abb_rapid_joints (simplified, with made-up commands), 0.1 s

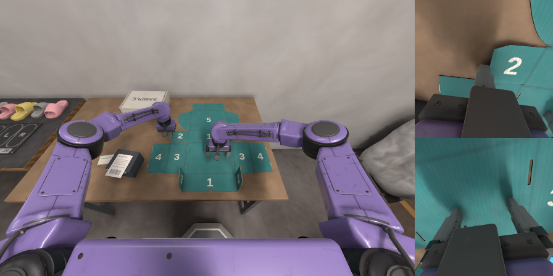R joints 89 20 65 85 -67 -77 87, 503 -56 15, 0 0 -100, 1 -100 0, 93. L joints 91 24 57 56 -48 -75 49, 626 220 22, 0 -1 -100, 0 -100 1, 0. Torso joints 744. Base. Head 0 53. Camera 120 1 672, 61 0 -79, 0 -100 0
T_ROB_R: MoveAbsJ [89.2,20.0,65.2,85.5,-67.2,-76.6,86.6], v10, fine, tool0;
T_ROB_R: g_MoveTo 93.2;
T_ROB_L: MoveAbsJ [91.0,23.5,56.7,56.4,-48.0,-74.7,48.6], v10, fine, tool0;
T_ROB_L: g_MoveTo 0.0;
Set_torso [743.8];
Set_base [0.0,0.0,0.0];
Set_head [-0.1,52.8];

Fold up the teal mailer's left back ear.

T_ROB_R: MoveAbsJ [87.9,19.5,64.9,84.2,-68.1,-75.7,85.7], v60, fine, tool0;
T_ROB_R: g_MoveTo 93.5;
T_ROB_L: MoveAbsJ [91.3,25.8,60.3,57.5,-46.2,-75.9,47.1], v150, fine, tool0;
